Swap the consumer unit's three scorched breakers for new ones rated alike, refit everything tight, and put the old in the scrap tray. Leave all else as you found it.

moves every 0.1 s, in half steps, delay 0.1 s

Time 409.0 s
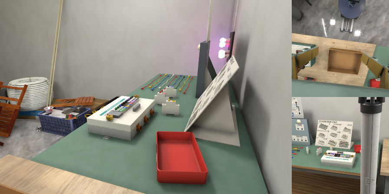C518 R393520283500600500534500594176e326347322

hold
B504500500
B514500500
B528500500
B541500500
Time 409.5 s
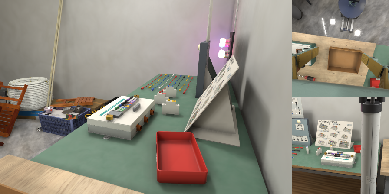C518 R397520281501600500534500594176e328347321

B549500500
B554501499
B556501499
B554500500
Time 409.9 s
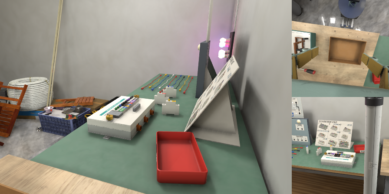C518 R418520274500600500534500594176e347347314

B547500500
B537500500
B524500500
B510500500
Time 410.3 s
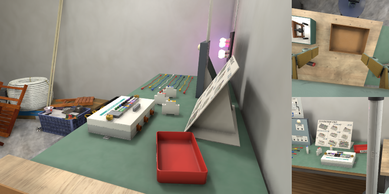C518 R436520267499600500534500594176e367348307

hold
hold
hold
hold
